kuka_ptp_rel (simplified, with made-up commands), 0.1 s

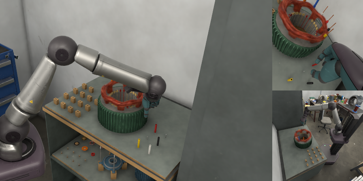R joints 9 34 -14 79 49 70 -99, 594 -57 187, 0 1 -100, 49 87 1, 9, tips 15 30 124, 15 64 125, 7 43 74, -10 40 66, -22 39 60. Torso joints 638. Base. Camera 18 -918 951, 43 72 -54, 88 -47 7

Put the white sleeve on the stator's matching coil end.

PTP_REL {A1 1.53, A2 2.02, A3 -0.71, A4 0.64, A5 1.78, A6 -1.46, A7 -2.21}
GRIP(8.3)
